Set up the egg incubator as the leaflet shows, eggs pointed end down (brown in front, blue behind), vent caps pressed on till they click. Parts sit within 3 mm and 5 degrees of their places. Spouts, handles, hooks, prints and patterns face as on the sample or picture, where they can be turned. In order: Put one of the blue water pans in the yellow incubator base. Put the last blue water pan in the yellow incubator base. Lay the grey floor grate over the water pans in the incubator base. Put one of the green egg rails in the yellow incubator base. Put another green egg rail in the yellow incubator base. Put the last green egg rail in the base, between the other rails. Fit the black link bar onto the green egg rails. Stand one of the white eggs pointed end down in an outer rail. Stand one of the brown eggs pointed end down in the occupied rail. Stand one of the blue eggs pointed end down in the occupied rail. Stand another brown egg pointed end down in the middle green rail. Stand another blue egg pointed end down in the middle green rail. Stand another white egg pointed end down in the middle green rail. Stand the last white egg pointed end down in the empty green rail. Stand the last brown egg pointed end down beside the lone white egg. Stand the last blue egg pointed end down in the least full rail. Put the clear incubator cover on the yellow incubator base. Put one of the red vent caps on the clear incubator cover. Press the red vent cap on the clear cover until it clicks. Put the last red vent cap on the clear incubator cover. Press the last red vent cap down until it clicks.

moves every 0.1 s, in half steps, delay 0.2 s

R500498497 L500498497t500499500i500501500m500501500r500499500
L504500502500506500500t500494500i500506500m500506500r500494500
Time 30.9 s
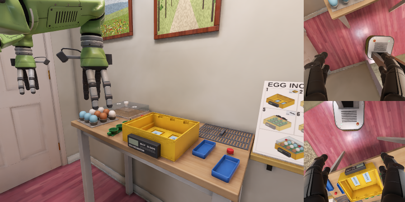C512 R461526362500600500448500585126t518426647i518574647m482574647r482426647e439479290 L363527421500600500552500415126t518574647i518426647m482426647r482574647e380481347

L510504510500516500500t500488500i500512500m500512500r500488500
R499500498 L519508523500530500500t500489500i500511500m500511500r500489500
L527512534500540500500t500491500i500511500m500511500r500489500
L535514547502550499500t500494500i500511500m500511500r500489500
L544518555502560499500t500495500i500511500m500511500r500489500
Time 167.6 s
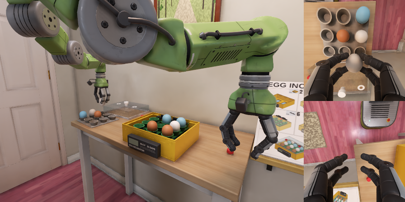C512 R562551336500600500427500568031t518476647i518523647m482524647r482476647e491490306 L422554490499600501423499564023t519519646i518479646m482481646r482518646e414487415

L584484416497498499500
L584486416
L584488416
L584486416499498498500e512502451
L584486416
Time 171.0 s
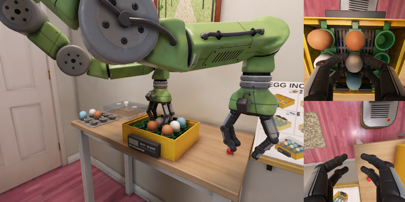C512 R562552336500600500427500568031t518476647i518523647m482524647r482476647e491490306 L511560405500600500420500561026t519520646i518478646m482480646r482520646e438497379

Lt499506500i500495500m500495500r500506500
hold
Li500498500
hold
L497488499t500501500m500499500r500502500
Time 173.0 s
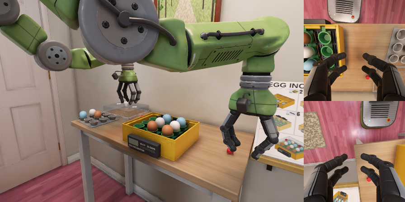C512 R562551336500600500427500568031t518476647i518523647m482524647r482476647e491490306 L472543435501600499422501562039t518528646i518472646m482473646r482528646e420493380

L402500572501502502500
L403500569
L405500569
L404500571503502501500
L403506569
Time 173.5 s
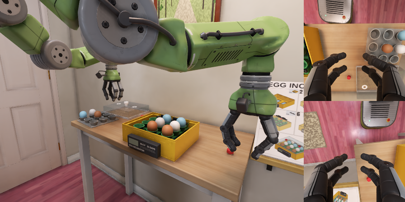C512 R562551336500600500427500568031t518476647i518523647m482524647r482476647e491490306 L447543453500600499422501563039t518528646i518472646m482473646r482528646e417492384

L403512569
L407520568e485488552
L407528568501502502500
L415544560
L427560553
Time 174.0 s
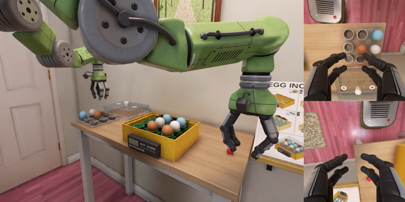C512 R562551336500600500427500568031t518476647i518523647m482524647r482476647e491490306 L423545472500600499423501564039t518528646i518472646m482473646r482528646e413490396

L447568538
L469564520
L487546505
L497522499
hold
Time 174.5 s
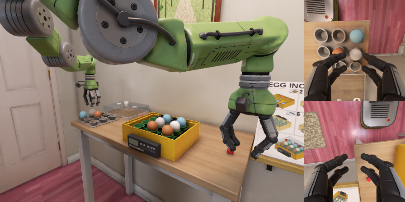C512 R562551336500600500427500568031t518476647i518523647m482524647r482476647e491490306 L407560484500600499424501564039t518528646i518472646m482473646r482528646e409490407

L501498497
hold
hold
hold
L501500497
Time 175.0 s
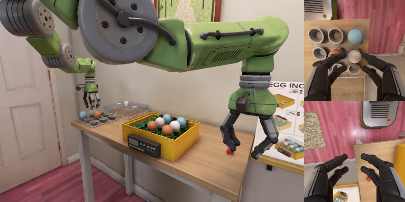C512 R562551336500600500427500568031t518476647i518523647m482524647r482476647e491490306 L406562484500600500423500564039t518528646i518472646m482473646r482528646e409491407

hold
hold
hold
L499514498
L499530498
L499536498
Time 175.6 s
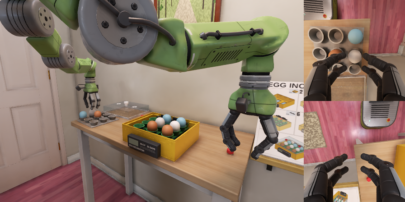C512 R562551336500600500427500568031t518476647i518523647m482524647r482476647e491490306 L407563484500600500423500564039t518528646i518472646m482473646r482528646e409491407

L500534500
L501528497
L499518498
L498508496
hold
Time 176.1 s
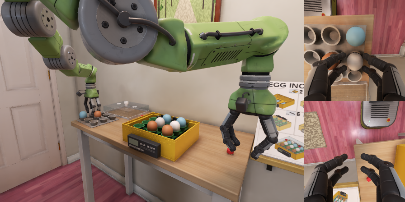C512 R562551336500600500427500568031t518476647i518523647m482524647r482476647e491490306 L407572484500600499423500564039t518528646i518472646m482473646r482528646e409492409

hold
Lt500498500i500502500m500502500r500498500
Lt500492500i500508500m500507500r500493500
Lt500499500i500501500m500501500r500499500
Lt500496499i500507499m500507499r500493499
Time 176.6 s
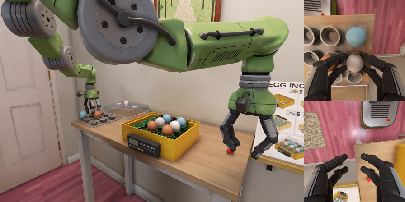C512 R562551336500600500427500568031t518476647i518523647m482524647r482476647e491490306 L407572484500600500423500564037t518526646i518473646m482474646r482527646e409493409

Lt500492498i500512497m500512497r500488497
Lt500489497i500515496m500515496r500485496
L499496498
L499480498
L501458497
